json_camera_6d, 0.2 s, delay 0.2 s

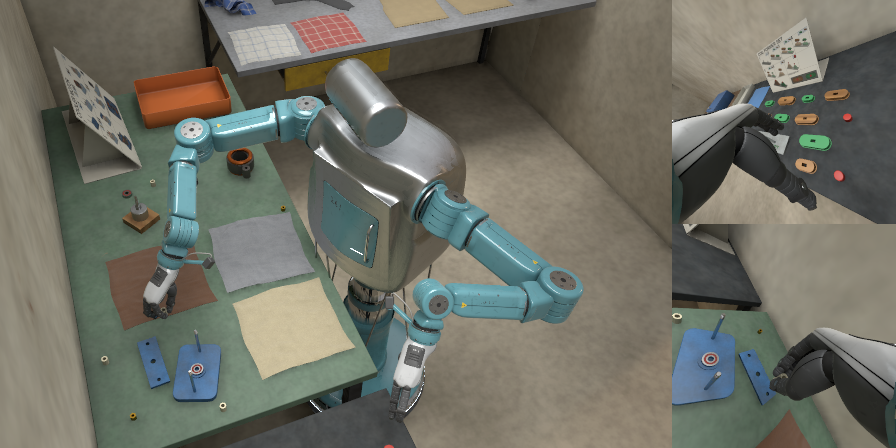R -424 218 1616, -3 68 74, -61 57 -55, 5, tips 16 36 124, 21 54 125, 4 58 126. L 138 349 1361, -4 68 73, 31 -69 66, 96, tips 15 12 123, 21 -106 124, 4 -106 125. Base. Camera 1512, 3 -68 -73
{"right": {"position": [-0.424, 0.218, 1.616], "rotation": [0.791, 0.468, -0.394, -0.611, 0.570, -0.550], "gripper": 0.005, "thumb": [0.016, 0.036, 0.124], "index": [0.021, 0.054, 0.125], "middle": [0.004, 0.058, 0.126]}, "left": {"position": [0.138, 0.349, 1.361], "rotation": [-0.951, -0.247, 0.185, 0.307, -0.689, 0.657], "gripper": 0.096, "thumb": [0.015, 0.012, 0.123], "index": [0.021, -0.106, 0.124], "middle": [0.004, -0.106, 0.125]}, "base": [0.000, 0.000, 0.000]}

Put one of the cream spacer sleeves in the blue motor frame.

{"right": {"position": [-0.422, 0.229, 1.605], "rotation": [0.810, 0.449, -0.378, -0.586, 0.578, -0.568], "gripper": 0.000, "thumb": [0.014, 0.043, 0.122], "index": [0.021, 0.052, 0.125], "middle": [0.004, 0.052, 0.123]}, "left": {"position": [0.138, 0.349, 1.361], "rotation": [-0.951, -0.248, 0.184, 0.307, -0.689, 0.657], "gripper": 0.096, "thumb": [0.015, 0.012, 0.123], "index": [0.021, -0.106, 0.124], "middle": [0.004, -0.106, 0.125]}, "base": [0.000, 0.000, 0.000]}
